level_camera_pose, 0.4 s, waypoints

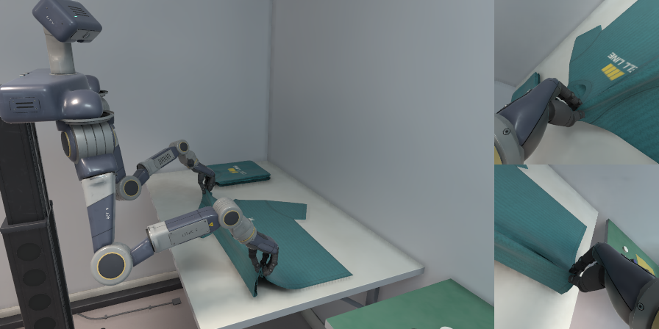R 52 627 885, -1 100 0, 93 1 36, 1, tips 16 35 125, 22 50 125, 7 52 126, -12 47 122, -27 48 110. L -173 629 1457, 0 100 0, -94 0 -35, 1, tips 16 -35 125, 22 -52 126, 5 -52 126, -13 -47 122, -27 -49 110. Base. Camera 1524, 0 32 95, 100 -1 0
R513657471499600500593501536001t500500500i500500500m500500500r500500500l500500500 L457657614500600500406500465001t500500500i500500500m500500500r500500500l500500500 B500500500

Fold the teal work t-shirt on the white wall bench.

R520645474499600500593501537000t503537482i497481491m499488494 L463646617500600500407500464000t503462482i497521490m500510495
